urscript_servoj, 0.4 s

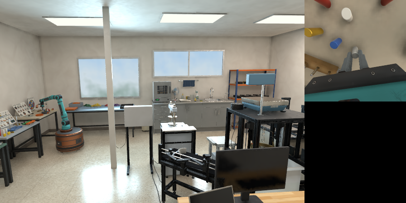R joints 39 8 97 0 75 -67, 581 -425 47, 0 0 -100, -46 89 0, 19. Base. Camera -508 4426 897, -33 -93 -16, -94 33 -1
servoj([0.6845, 0.1399, 1.6936, -0.0019, 1.3035, -1.1667])
rq_move(210)
set_base([0.000, 0.000, 0.0000])

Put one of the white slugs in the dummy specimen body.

servoj([0.6790, 0.1254, 1.6678, -0.0015, 1.3463, -1.1438])
rq_move(225)
